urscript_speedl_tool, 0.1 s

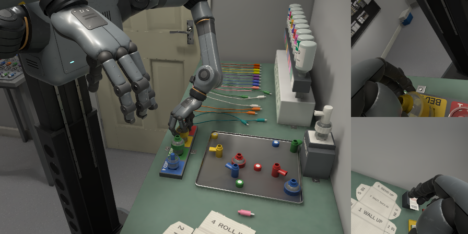R -98 222 423, 0 100 0, 79 0 -61, 96, tips 17 -13 122, 29 106 124, 6 107 125, -18 107 121. L 0 660 956, 1 100 -1, 85 0 53, 40, tips 16 -18 123, 26 -75 124, 6 -74 125, -14 -43 56. Base. Camera 729, -2 53 85, 100 4 0

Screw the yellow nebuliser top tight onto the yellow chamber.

speedl(in_tool([0.000, 0.000, 0.000, 0.00, 0.00, 0.00]), a=5) # right
rq_move(0) # right
set_thumb([0.000, 0.000, 0.000]) # right
set_index([0.000, 0.000, 0.000]) # right
set_middle([0.000, 0.000, 0.000]) # right
set_ring([0.000, 0.000, 0.000]) # right
speedl(in_tool([0.006, -0.004, 0.002, -0.01, 0.03, 1.98]), a=5) # left
rq_move(189) # left
set_thumb([0.000, 0.000, 0.000]) # left
set_index([0.000, 0.000, 0.000]) # left
set_middle([0.000, 0.000, 0.000]) # left
set_ring([0.000, 0.000, 0.000]) # left
set_base([0.000, 0.000, 0.00])
